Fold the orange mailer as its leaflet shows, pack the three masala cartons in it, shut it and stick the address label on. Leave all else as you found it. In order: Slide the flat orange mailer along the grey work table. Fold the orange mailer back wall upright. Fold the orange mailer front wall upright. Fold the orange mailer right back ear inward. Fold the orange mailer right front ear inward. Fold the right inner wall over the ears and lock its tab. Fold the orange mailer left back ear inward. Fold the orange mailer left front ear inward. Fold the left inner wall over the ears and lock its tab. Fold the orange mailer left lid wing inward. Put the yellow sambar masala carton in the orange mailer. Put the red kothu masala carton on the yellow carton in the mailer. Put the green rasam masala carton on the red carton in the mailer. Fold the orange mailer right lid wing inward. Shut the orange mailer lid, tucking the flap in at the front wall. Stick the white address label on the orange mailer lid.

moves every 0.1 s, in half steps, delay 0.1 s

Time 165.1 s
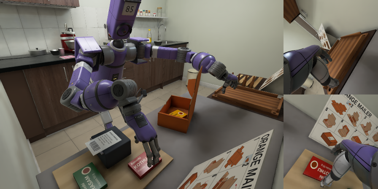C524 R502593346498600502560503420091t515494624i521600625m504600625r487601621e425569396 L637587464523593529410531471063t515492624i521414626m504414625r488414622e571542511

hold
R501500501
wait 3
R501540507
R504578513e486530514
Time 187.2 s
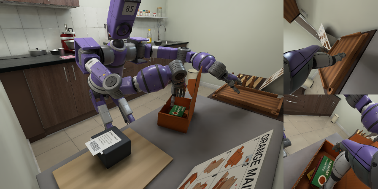C524 R545588428499600498544502590096t515479618i521614619m504616620r487616616e468560410 L637587464523593529410531471042t575418588i525365605m504357612r484369611e571542511

Lt487489494i501495495m500494493
Lt492496499m500494494
Lm500495495r500499499
Rt500502501i500498502m500498501
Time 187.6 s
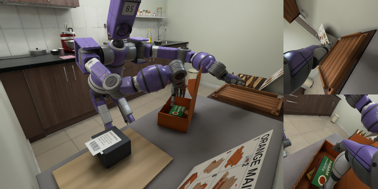C524 R545588428499600498544502590096t515479618i521614619m504616620r487616616e468560410 L637587464523593529410531471030t557397575i527357597m504347603r483356598e571542511

Rt500505504i500493505m500495503r500497502
Rt501508505i500492505m500493504r500494504
Rm500493504r500492505
Rt500505502
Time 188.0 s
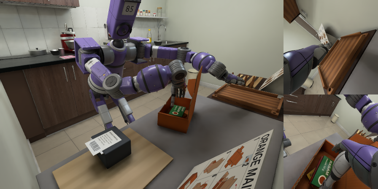C524 R545588428499600498544502590096t515485622i521608623m504610623r487612619e468560410 L637587464523593529410531471030t555396575i527357597m504346602r482355597e571542511

hold
hold
hold
R483484463491512503500t500505501i500490501m500494500r500494500 L497484477490512499500
